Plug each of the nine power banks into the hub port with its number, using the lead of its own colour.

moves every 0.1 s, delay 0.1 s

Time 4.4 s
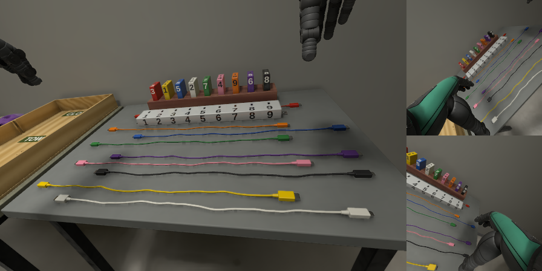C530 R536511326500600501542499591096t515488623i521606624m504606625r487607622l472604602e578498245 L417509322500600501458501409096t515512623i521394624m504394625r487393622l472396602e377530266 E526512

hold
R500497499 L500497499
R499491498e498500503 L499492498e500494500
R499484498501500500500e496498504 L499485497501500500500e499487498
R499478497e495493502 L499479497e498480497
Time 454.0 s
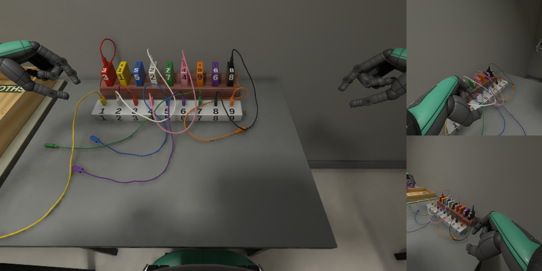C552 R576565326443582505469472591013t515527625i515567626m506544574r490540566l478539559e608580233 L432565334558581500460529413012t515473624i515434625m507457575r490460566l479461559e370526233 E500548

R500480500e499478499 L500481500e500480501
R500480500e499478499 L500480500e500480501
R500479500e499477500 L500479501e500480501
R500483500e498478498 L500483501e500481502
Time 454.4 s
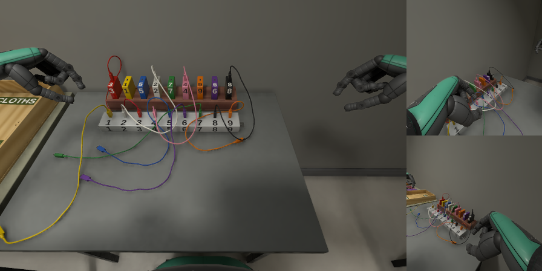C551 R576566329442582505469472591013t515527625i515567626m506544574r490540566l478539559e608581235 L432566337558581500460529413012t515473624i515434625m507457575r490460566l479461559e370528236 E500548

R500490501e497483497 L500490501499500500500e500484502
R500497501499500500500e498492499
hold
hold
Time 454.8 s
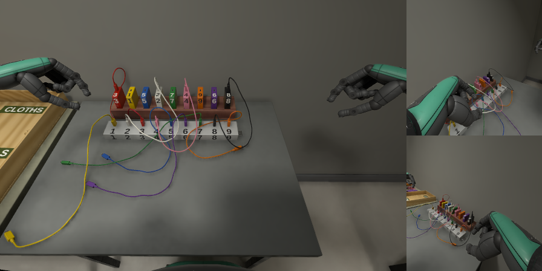C550 R576570331443582504468473591013t515527625i515567626m506544574r490540566l478539559e607581237 L432570339559581499460528413012t515473624i515434625m507457575r490460566l479461559e371529239 E500548

hold
hold
R500499499 L495503494501501504500
L490508489502501509500t501495499i501505499m500500499
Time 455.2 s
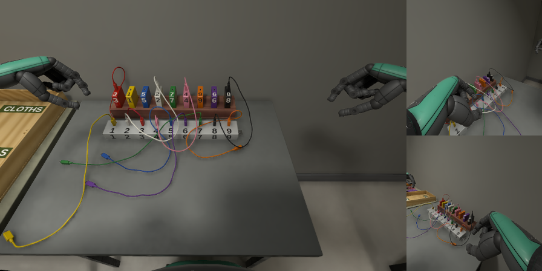C550 R576569331443582504468473591013t515527625i515567626m506544574r490540566l478539559e607581236 L431570338557582499459528413012t515473624i515434625m507457575r490460566l479461559e371528238 E500548

L484514484503502514500t500498500i500502500
L480517482504502517500t500496499i500504499
L477519481504503518500t500490497i501510497m500500497r500499498l500500498
L477519481504503519500t500501500i500501500m499500500r500499500l500501500
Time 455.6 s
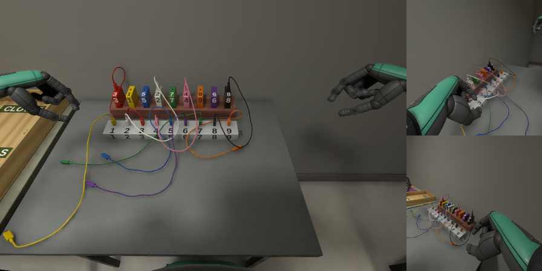C550 R576569331443582504468473591013t515527625i515567626m506544574r490540566l478539559e607581236 L424576332540591503452524415007t515469623i515438625m507457574r490460566l479461559e371523233 E500548

L477520480504503519500t501495499i501504499m500500499r500500499l500500499
L478520478503502519500t500505502i499494502m500500502r500500501l500500501
L478520477503502519500t500498500i500502500m500500501
L478520477504503519500t499504501i499495501r500500501
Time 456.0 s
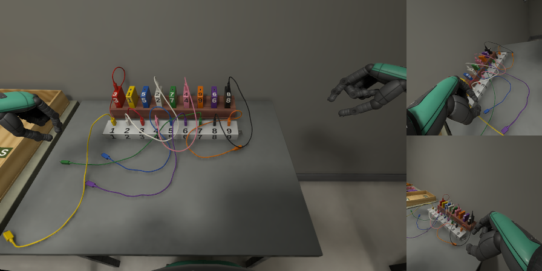C550 R576569331443582504468473591013t515527625i515567626m506544574r490540566l478539559e607581236 L413585324515599507444514418003t516467623i516440624m506457573r490460565l478461559e372516225 E500548

L477521478504503519500
L477521478504502520500i499496501
L477522478504502520500t500502501
L478521479504503519500
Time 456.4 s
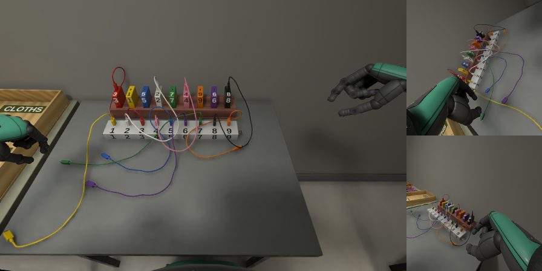C550 R576569331443582504468473591013t515527625i515567626m506544574r490540566l478539559e607581237 L402594316487598514439504421008t515469624i515437625m506457574r490460566l478461559e376506220 E500548

L481518481503503516500
L484515482503502514500e504495493
L484514482503501513500e498516478
L480516479503501515500
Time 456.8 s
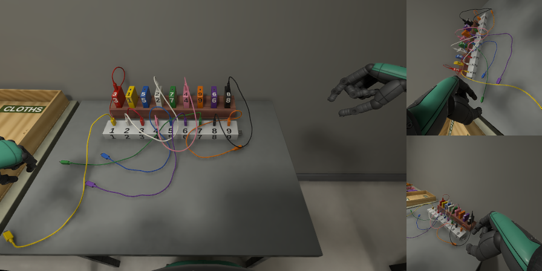C550 R576569331442582504468473591013t515527625i515567626m506544574r490540566l478539559e607581236 L394601307467592520437494423009t515470625i515436626m506457574r490460566l478461559e379498220 E500548

L477520475504502517500
L477525474504503519500
L477528474504502519500
L478534472504502519500
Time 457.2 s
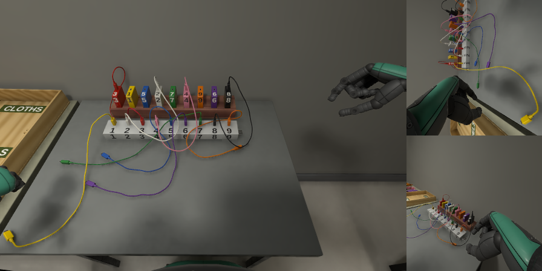C550 R576569331443582504468473591013t515527625i515567626m506544574r490540566l478539559e607581237 L384610299447581526437483424009t515470625i515436626m506457574r490460566l478461559e378510206 E500548

L480540469503502518500
L485543467503502515500
L490542467502502512500
L495535475501502508500
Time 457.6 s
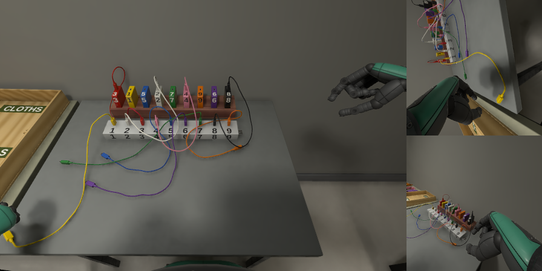C550 R576569331442582504468473591013t515527625i515567626m506544574r490540566l478539559e607581236 L375626286430564532441473424009t515470625i515436626m506457574r490460566l478461559e382527193 E500548

L498524485500501504500
L500513494
L500506497
L500502499500500500500
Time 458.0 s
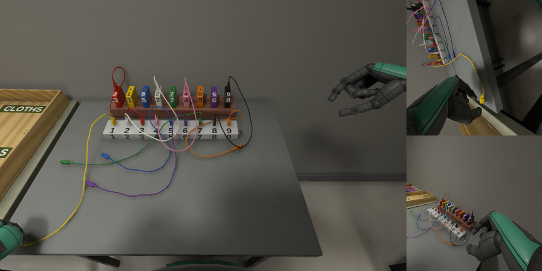C550 R576569331443582504468473591013t515527625i515567626m506544574r490540566l478539559e607581237 L374634281427560533442471424009t515470625i515436626m506457574r490460566l478461559e387538187 E500548

hold
L500499500
hold
hold
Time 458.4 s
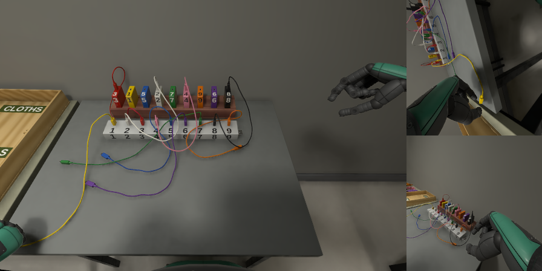C550 R576569331443582504468473591013t515527625i515567626m506544574r490540566l478539559e607581237 L374634281427560533442471424009t515470625i515436626m506457574r490460566l478461559e387538187 E500548

hold
L498504500499500501500e484488519
L500509503499501501500e470479539
L503512504500501500500e472483541
L502511503501501499500e484493527
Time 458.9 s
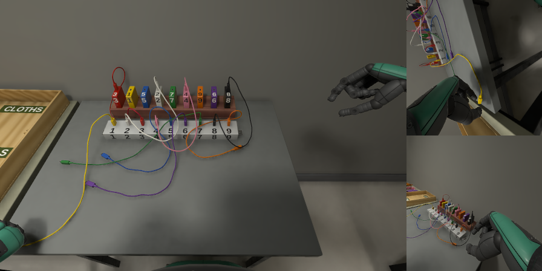C550 R576569331443582505468473591013t515527625i515567626m506544574r490540566l478539559e607581237 L374637282427560533441469425009t515470625i515436626m506457574r490460566l478461559e379533199 E500548

L501507501
hold
hold
hold
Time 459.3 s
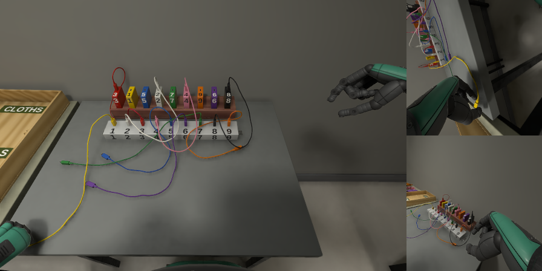C550 R576569331443582504468473591013t515527625i515567626m506544574r490540566l478539559e607581236 L374640282427560534441470425009t515470625i515437625m506457574r490460566l478461559e377533202 E500548

hold
hold
hold
Lt500498500i500501500
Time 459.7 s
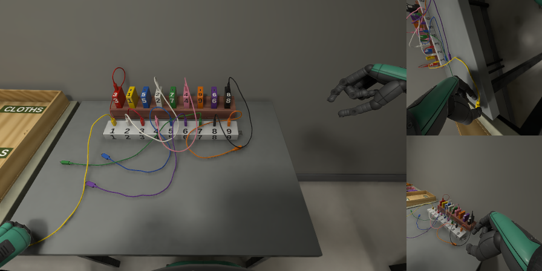C550 R576569331443582504468473591013t515527625i515567626m506544574r490540566l478539559e607581236 L374640282427560534441470425009t515470625i515437625m506457574r490460566l478461559e377533201 E500548

Lt500495499i500504499
Lt501490497i502509497m500500498r500500498l501500498
L500500500503500498500t500499500i500501500m500500501r500501500l501500500e499498502
L499500499507500496500t500503501i500497501m500500501r500500501e498496504
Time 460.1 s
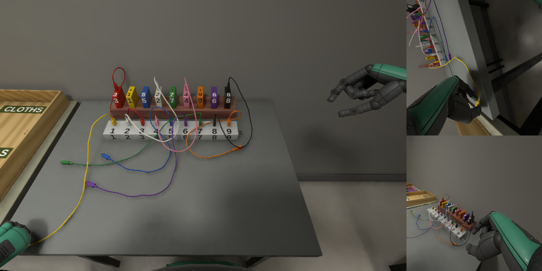C550 R576569331443582504468473591013t515527625i515567626m506544574r490540566l478539559e607581237 L374640282428560534441471425002t515466624i516440624m506457573r490460565l479461558e377533202 E500548

L498501498510500493500t500497499i500503499m500500501r500500501e496494509
L498501499513500491500t500501500i499500500e493494516
L499502499513500490500e491495522
L500501499511500491500i500499501e492497521
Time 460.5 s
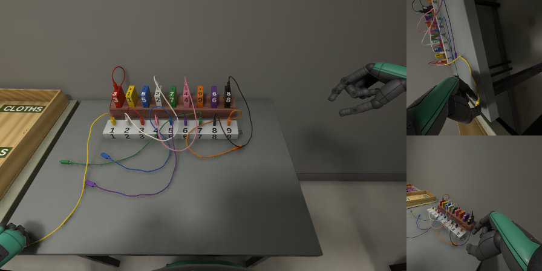C550 R576569331443582504468473591013t515527625i515567626m506544574r490540566l478539559e607581237 L374640282434562543439489422004t515467624i516439625m506457574r490460566l479461559e375530207 E500548

L500501499507500494500
L500500500
hold
L500500500500500500500
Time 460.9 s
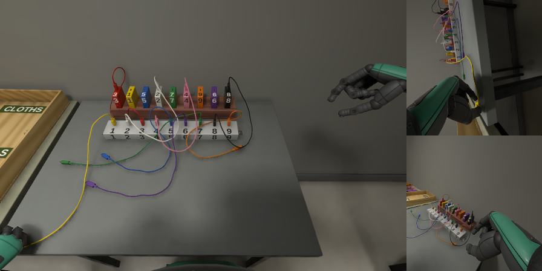C550 R576569331443582504468473591013t515527625i515567626m506544574r490540566l478539559e607581236 L374641281439563548438500421006t515468624i516439626m506457574r490460566l479461559e374530211 E500548

hold
hold
hold
hold
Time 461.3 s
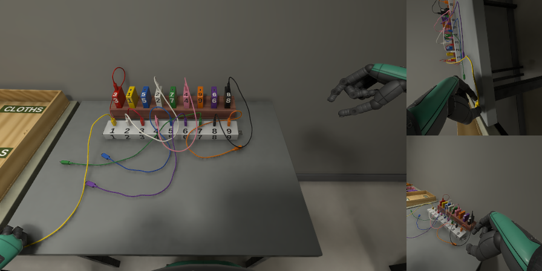C550 R576569331443582504468473591013t515527625i515567626m506544574r490540566l478539559e607581236 L374641282439563548438500422006t515468624i516439626m506457574r490460566l479461559e374530211 E500548

Lt500495500i500506500
hold
Lt501500500i501507500
Lt501496499i501505498
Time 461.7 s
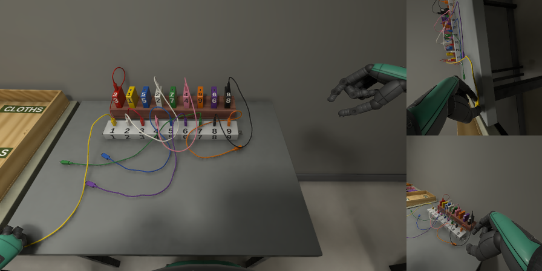C550 R576569331443582504468473591013t515527625i515567626m506544574r490540566l478539559e607581237 L374641282439563548438500421003t514467625i515441627m506457574r490460566l479461559e374530211 E500548

Lt501491497i501509496m500500497r500500498l500500498
Lt501486496i502510496r500500497
Lm500500497l500500497
Lm500500497r500500497
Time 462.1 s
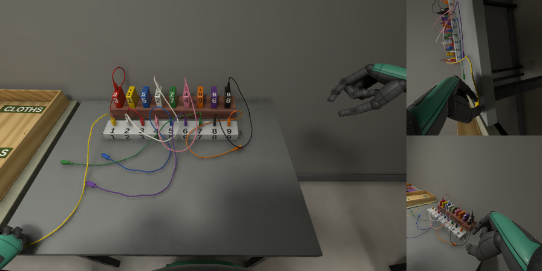C550 R576569331443582504468473591013t515527625i515567626m506544574r490540566l478539559e607581236 L374641282439563548438500421003t515467624i516443626m506457572r490460564l479461558e374530211 E500548

L500496500i502511496m500500497r500500497l501499498e500496501
L500490500m500500497r500500497l501499498e500489500
L500485500e501485499
L500482501i501511496m500500497r500500497l500500498e502484497
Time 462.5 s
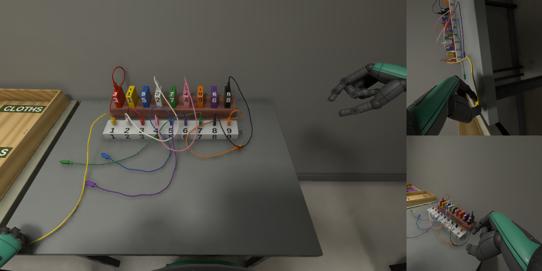C550 R576569331443582504468473591013t515527625i515567626m506544574r490540566l478539559e607581236 L374639281439563548438500421002t515466624i517442626m506456568r490460561l479460555e374528211 E500548

L501487501e502489497
L500492500m500500497r500499497l500500498e501493499
Le500498501
hold
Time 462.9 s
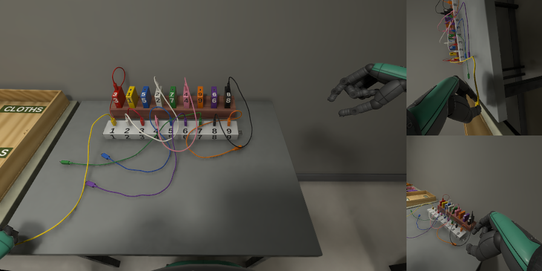C550 R576569331443582504468473591013t515527625i515567626m506544574r490540566l478539559e607581237 L374634281439563548438500421002t515466624i516442626m506456565r491459558l479460552e374523210 E500548

L500500501m500499498r499499499l500499499
hold
L500499501t502486495i502514495m500499499r499498499
L500493502t502478491i503521491r500499500
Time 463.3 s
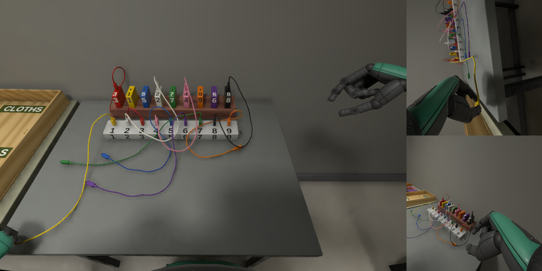C550 R576569331443582504468473591013t515527625i515567626m506544574r490540566l478539559e607581237 L374634282439563548438500421002t515466624i516442626m507455563r490458556l478459551e374523210 E500548

L500485506t503474490i504525489r500499500e503489496
L503475517500500499500t503475490i502525488e505485493
L506469527499499497500t506476490i499525487e506485491
L510467534499498495500i502525488r500499499
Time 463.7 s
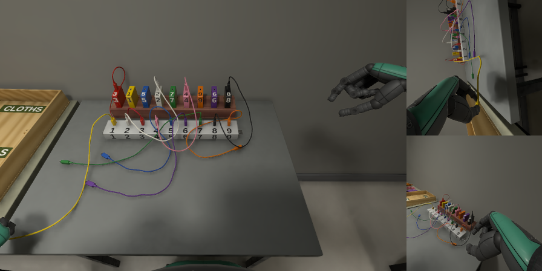C550 R576569331443582504468473591013t515527625i515567626m506544574r490540566l478539559e607581237 L375626286439564548438500421001t512465624i518442626m507455563r490457556l478459551e376519208 E500548

L513469537499497493500
L516469537499496491500
L517468536499496490500
L518467534498496490500
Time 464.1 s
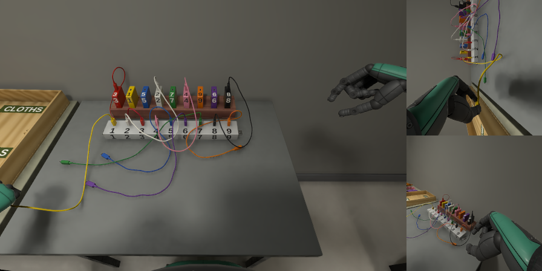C550 R576569331443582504468473591013t515527625i515567626m506544574r490540566l478539559e607581237 L382612303446572543443506418002t515466624i516443625m507455563r490457556l478459551e377514208 E500548

L519467533498496490500
L520466532498496490500
L520465532499496490500
L520465531499496490500
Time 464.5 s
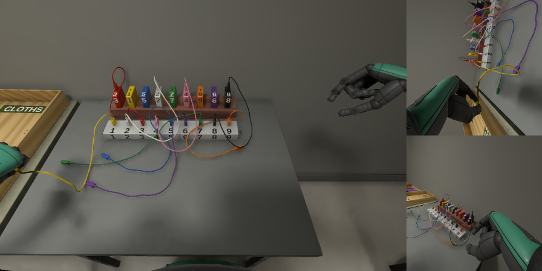C550 R576569331443582504468473591013t515527625i515567626m506544574r490540566l478539559e607581236 L391598315454581537449511415002t516466624i516443625m507455563r490457556l478459551e376507216 E500548

L520465531498495489500
L520464531498495489500
L521464532499496489500e505483521
L521464531499496489500e506482521
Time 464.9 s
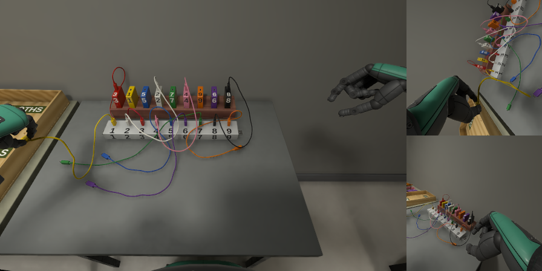C550 R576569331443582504468473591013t515527625i515567626m506544574r490540566l478539559e607581236 L398586326463587532456514411002t516465624i516443625m507455563r490457556l478459551e378500223 E500548

L521464530498496489500e509479522
L521463529498496489500
L521466528499496489500
L517473523500497492500
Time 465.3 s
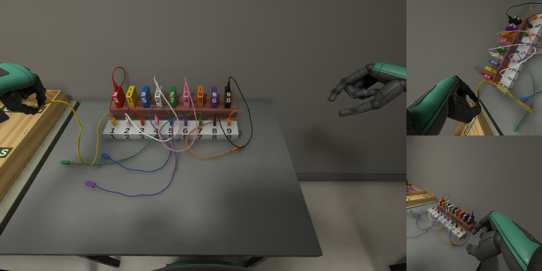C550 R576569331443582504468473591013t515527625i515567626m506544574r490540566l478539559e607581236 L407571338475593527464517408002t516465624i516443625m507455563r490457556l478459551e382491232 E500548

L511482516500498494500
L505491508
hold
hold
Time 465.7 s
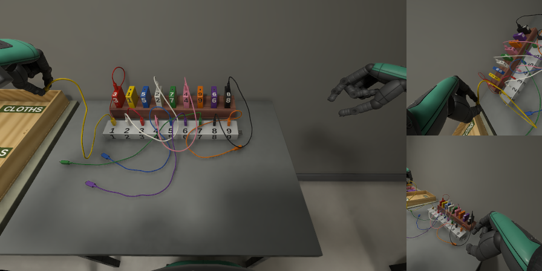C550 R576569331443582504468473591013t515527625i515567626m506544574r490540566l478539559e607581236 L411565343481595526468519407002t516465624i516443625m507455563r490457556l478459551e386485238 E500548

hold
hold
L500500500
R500504500e500504500 L500504500499500500500e499505500
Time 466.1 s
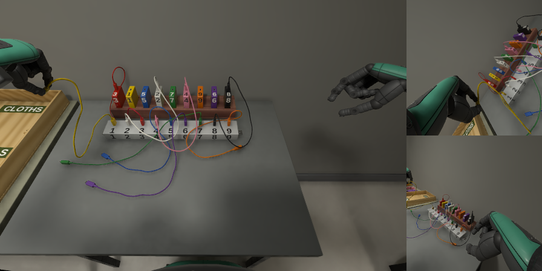C550 R576569331443582504468473591013t515527625i515567626m506544574r490540566l478539559e607581236 L411565343481595527468519407002t516465624i516443625m507455563r490457556l478459551e386486238 E500548

R500511500e500511500 L499511500e493520499
R500520501e500519501 L499520500e488535497
R500526501e499524500 L499527501e486544497
R500529501499500500500e498527500 L499529501e487545498
